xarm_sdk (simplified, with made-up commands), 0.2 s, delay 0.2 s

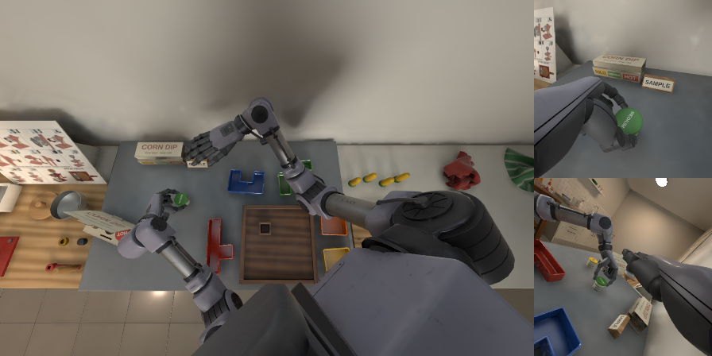R 510 -77 1007, 9 43 -90, 19 88 44, 30, tips 55 104 74, 30 143 97, 5 154 102, -20 145 97, -44 122 86. L 529 142 888, -1 -50 -87, -100 0 0, 30, tips 15 -14 124, 23 -75 125, 5 -44 67, -11 -41 59, -27 -38 54. Base. Camera 199 -34 1585, 24 -20 -95, -65 -76 0
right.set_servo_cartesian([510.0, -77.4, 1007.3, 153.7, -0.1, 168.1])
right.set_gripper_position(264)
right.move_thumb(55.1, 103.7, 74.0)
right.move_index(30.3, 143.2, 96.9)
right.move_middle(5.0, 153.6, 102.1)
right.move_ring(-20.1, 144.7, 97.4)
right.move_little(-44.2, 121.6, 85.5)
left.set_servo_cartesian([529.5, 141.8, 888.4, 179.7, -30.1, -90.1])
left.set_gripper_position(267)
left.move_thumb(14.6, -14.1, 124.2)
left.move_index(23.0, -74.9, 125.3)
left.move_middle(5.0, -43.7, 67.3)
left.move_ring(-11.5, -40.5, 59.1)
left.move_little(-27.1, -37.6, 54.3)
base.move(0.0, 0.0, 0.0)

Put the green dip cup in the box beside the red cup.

right.set_gripper_position(266)
right.move_thumb(55.2, 103.6, 74.0)
right.move_index(30.4, 142.8, 96.4)
right.move_ring(-20.4, 144.2, 97.8)
right.move_little(-43.8, 121.5, 85.7)
left.set_servo_cartesian([528.5, 146.0, 927.7, 179.7, -30.1, -90.1])
left.set_gripper_position(135)
left.move_thumb(16.5, -26.3, 122.3)
left.move_index(22.0, -62.9, 123.3)
left.move_middle(5.0, -44.7, 62.8)
left.move_ring(-11.6, -42.3, 56.0)
left.move_little(-27.2, -38.9, 51.4)
base.move(0.1, 0.1, 0.0)
